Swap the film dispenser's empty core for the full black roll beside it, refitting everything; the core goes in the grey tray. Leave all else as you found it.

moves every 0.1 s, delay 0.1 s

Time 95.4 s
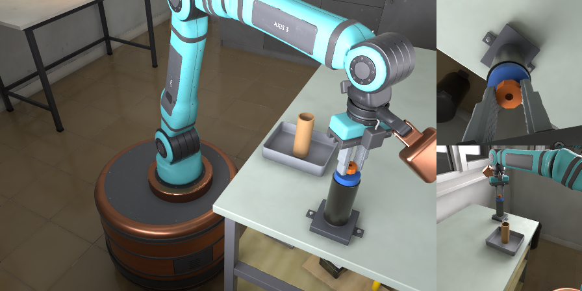C538 R564628396499600500599501515025

R500499502499575500500
R500499502499575500500
R500499502499575500500
R500499502499575500500
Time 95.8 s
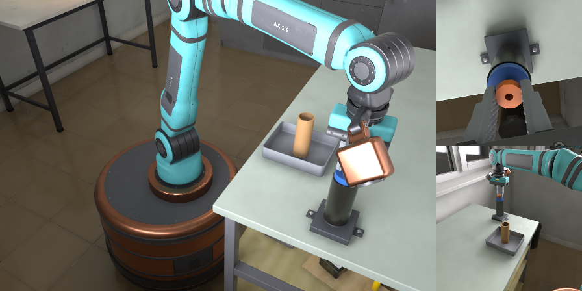C538 R564628396500600501577501437025

R500499501499575500500
R500499501499575500500
R500499501499575500500
R500499501500575500500
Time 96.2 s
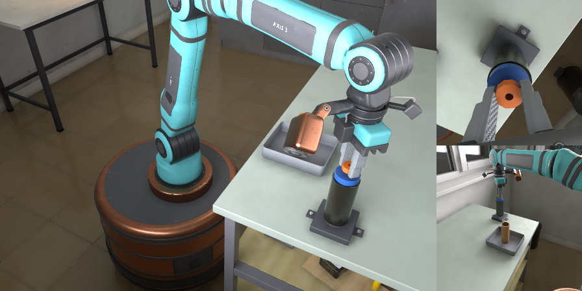C538 R564628396500600501505501400025

R500499501500572500500
R500499501500552501500
R500499501500530501500
hold
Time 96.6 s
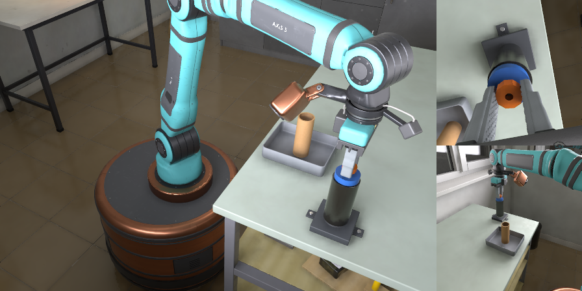C538 R564628396501600500438501421025

hold
hold
hold
hold
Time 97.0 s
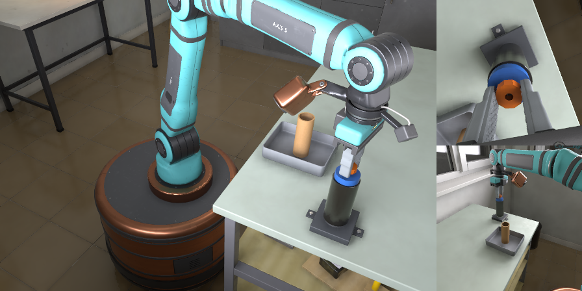C538 R564628396501600501433501426025

R500498501499476500513
R500498501499453500500
R500498501499434500500
R499498502499427500500
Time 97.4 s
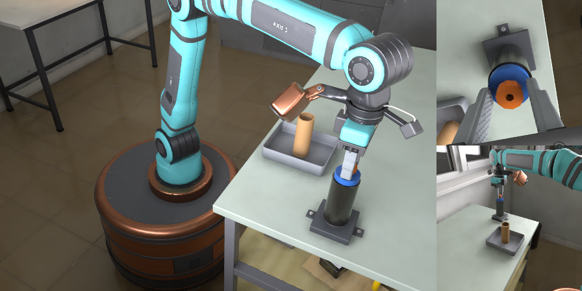C538 R564628396501600500466501406038

R499498502499425500500
R499499502499425500500
R499499501499425500500
R499499501499425500500
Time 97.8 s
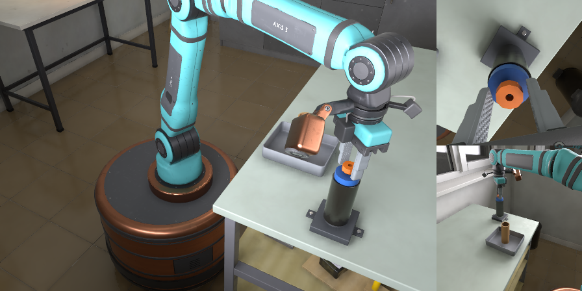C538 R564628396500600501547500412038

R499498501499425500500
R499498502500425500500
R499498502500425500500
R500499501500425500500
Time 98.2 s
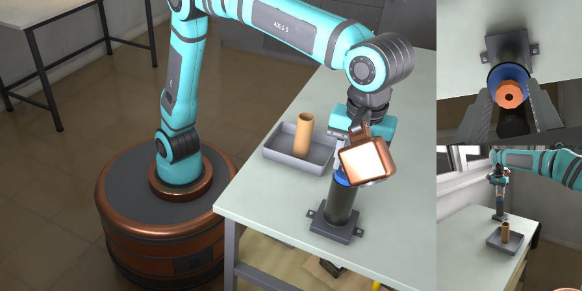C538 R564628396499600501597501476038

R500499501500425499500
R500499501500425499500
R499498501500425499500
R499498501500425499500
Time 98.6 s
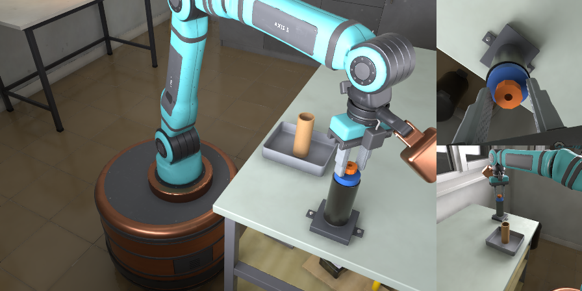C538 R564628396499600500583500556038

R499498501500425499500
R499499502500425500500
R499499502500425500500
R500498502500425500500
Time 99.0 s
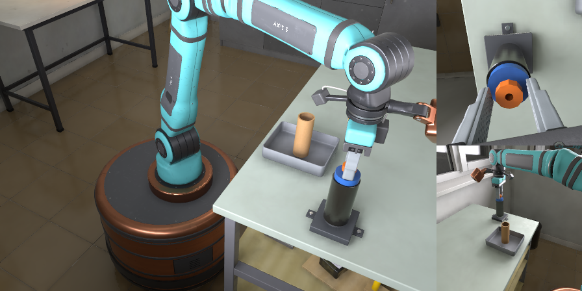C538 R564628396500600500514501599038

R500498501500425500500
R500498501501425500500
R499499501501425500500
R499499501501425500500
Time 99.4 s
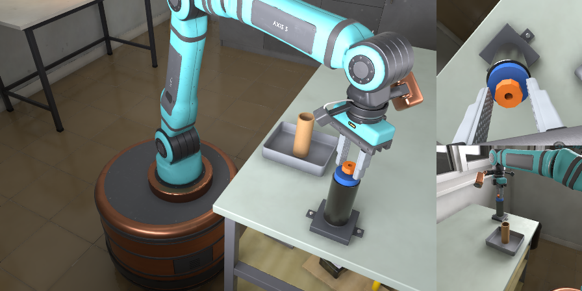C538 R564628396500600500436500577038

R499499501500425500500
R500498501500425500500
R500498501500425500500
R500498501500428500500
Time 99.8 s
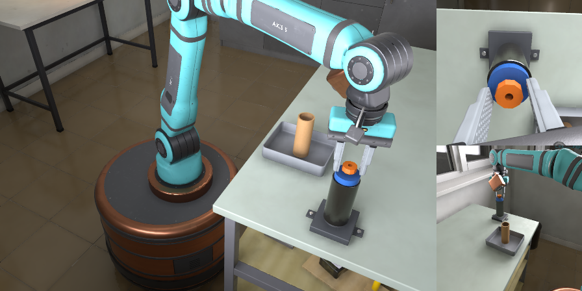C538 R564628396501600500400501504038

R499499501500448500500
R499499502500470501500
hold
R500498501499497501479
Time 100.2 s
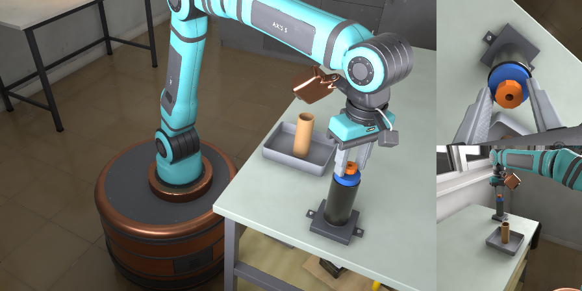C538 R564628396500600500409500459038

R499498501
hold
hold
R500498502500504500500
R500498502500523500500
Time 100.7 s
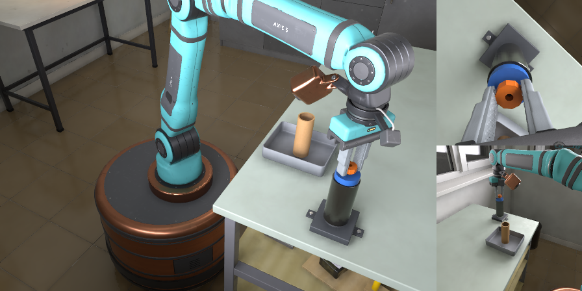C538 R564628396500600500409500459027

R500498502500546500500
R500498502500563500500
R500498501500571500500
R500498501500574500500
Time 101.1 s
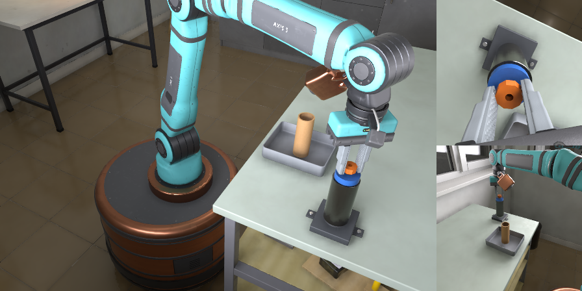C538 R564628396500600500400500507027

R500498501500575500500
R500498501500575500500
R500498502500575500500
R500498502500575500500
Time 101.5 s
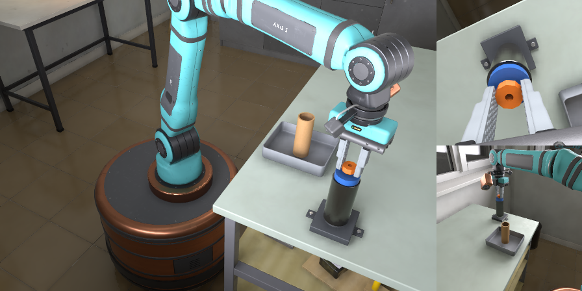C538 R564628396500600500438500578027

R500498502500575500500
R500498502500575500500
R500498501500575500500
R500498501500575500500
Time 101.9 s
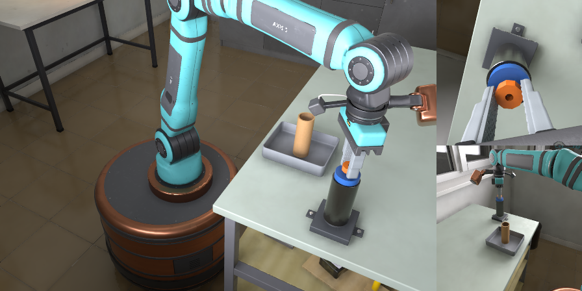C538 R564628396500600500516500599027

R500498501500575500500
R500498501500575500500
R500498501500575500500
R500498501500575500500
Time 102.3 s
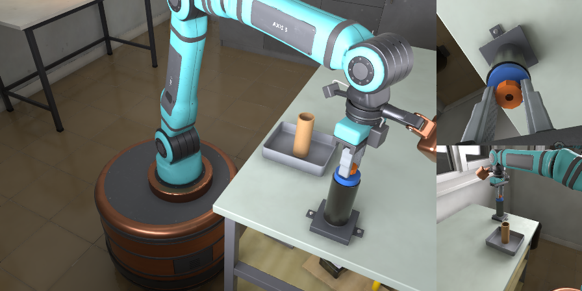C538 R564628396500600500584500554027

R500498501500575500500
R500498501500575500500
R500498501500575500500
R500498501500576500500
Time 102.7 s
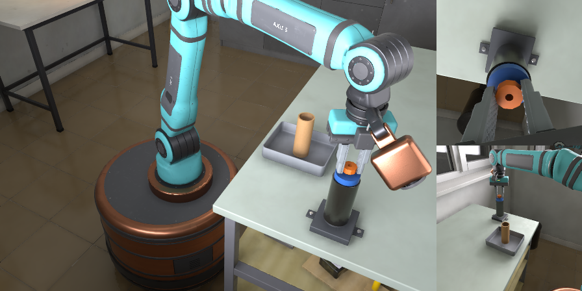C538 R564628396500600500597500474027

R500498501500576500500
R500498501500575500500
R500498501500575500500
R500498501500575500500
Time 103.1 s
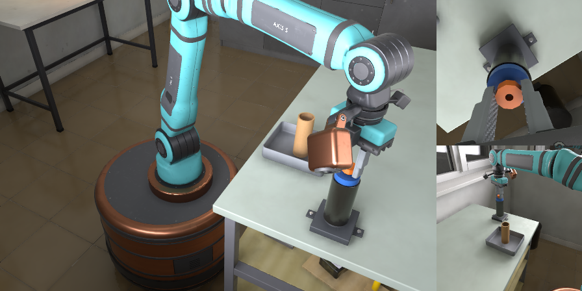C538 R564628396500600500545500411027

R500498501500575500500
R500498501500575500500
R500498501500571500500
R500498501500552500500
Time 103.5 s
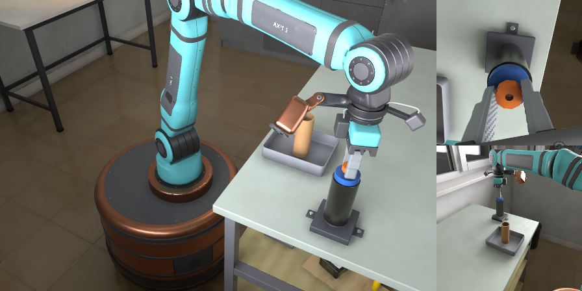C538 R564629396500600500464500407027

R500498502500530500500
hold
hold
hold
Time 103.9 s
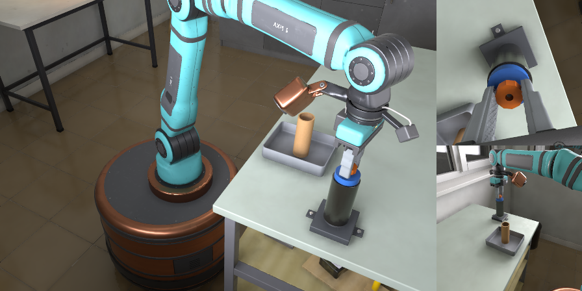C538 R564629396500600500433500425027

hold
hold
R499498501500476500512
R499498501500453499500
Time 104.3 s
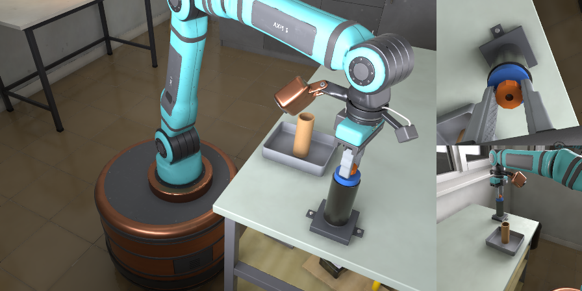C538 R564628396500600500436500423037

R499498501500434499500
R499499501500427500500
R500499502499425500500
R500499502499425500500
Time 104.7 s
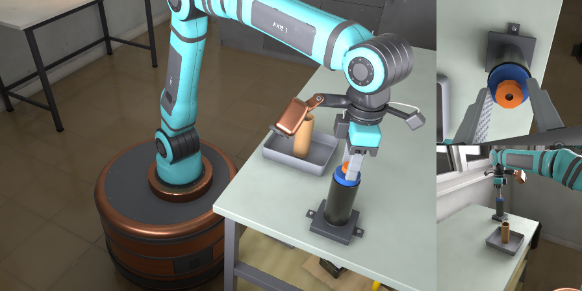C538 R564628396500600501507501400039

R499498502499425500500
R499498501500425500500
R499498501500425500500
R500499501500425499500
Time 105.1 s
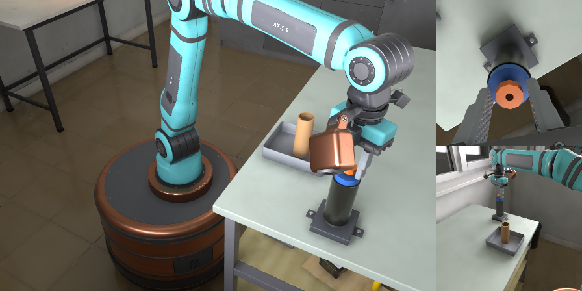C538 R564628396499600501579501438039

R499499501500425499500
R499498502499425499500
R499498501499425499500
R500498502500425499500
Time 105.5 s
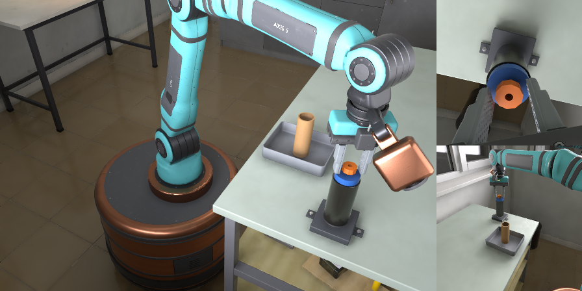C538 R564628396500600500599500517039

R500499501500425500500
R500499501500425500500
R499499501500425500500
R499498501500425499500
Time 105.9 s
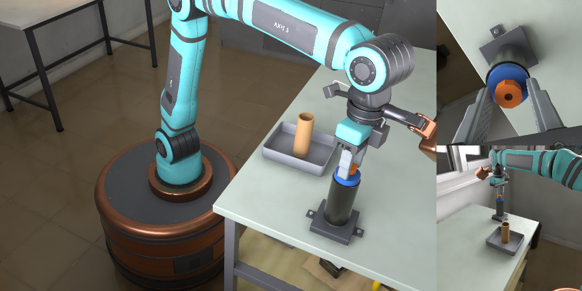C538 R564629396499600500553501585039

R499498501500425499500
R499498501500425500500
R499498501500425500500
R500499501500425500500
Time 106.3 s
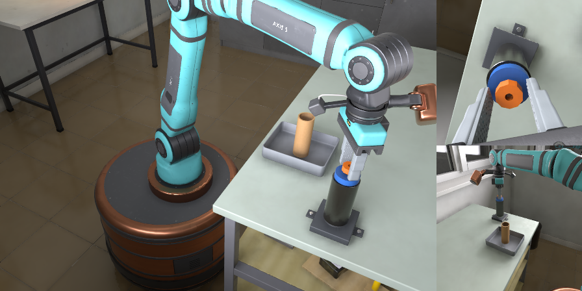C538 R564628396500600499473501596039

R500499501501425500500
R500499501501425500500
R500498501500425501500
R499498502500425500500
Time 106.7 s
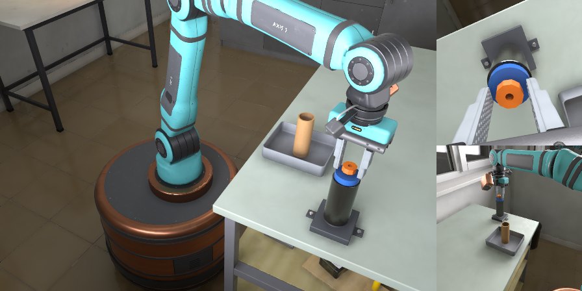C538 R564629396500600500410500544039

R499498502500425500500
R499499502500429500500
R500499501500448501500
R500499501500470501500
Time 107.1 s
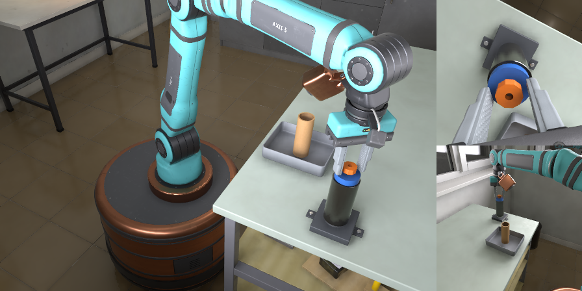C538 R564628396501600500405501469039

hold
R499498501500497500479
hold
hold
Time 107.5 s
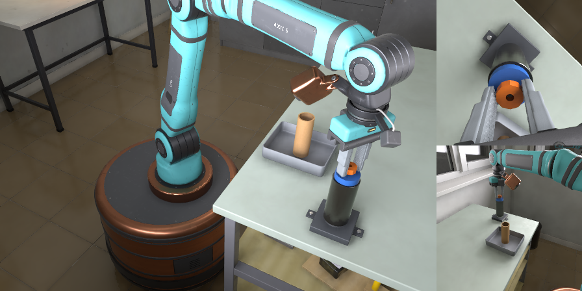C538 R564629396500600500409500459026

hold
R499498502499504500500
R500498502499523500500
R500498502500546500500
R500498502500563500500
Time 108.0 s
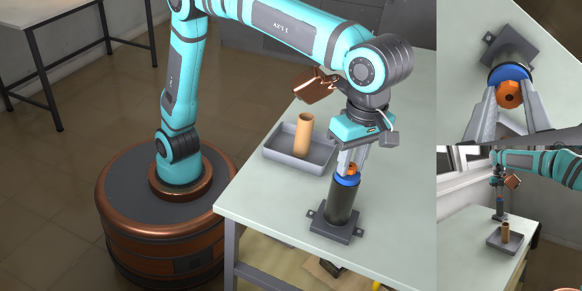C538 R564629396500600500404500471026

R499498502500571500500
R499498502500574500500
R500498502500575500500
R500498502500575500500
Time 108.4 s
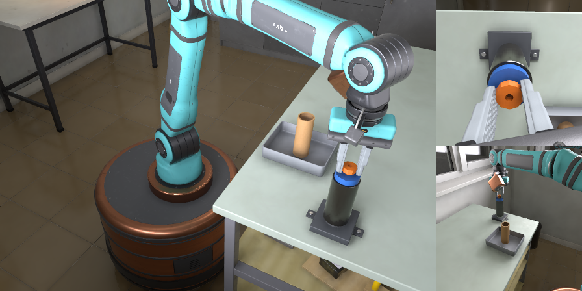C538 R564629396500600500411500546026

R500498502500575500500
R500498502500575500500
R500498502500576500500
R500498502500576500500
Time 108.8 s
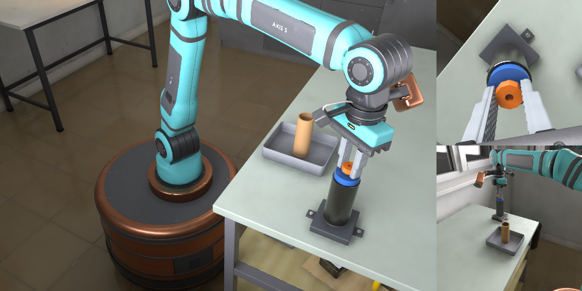C538 R564629396500600500474500597026

R500498502500575500500
R500498501501575500500
R500498501501575500500
R500498501501575500500
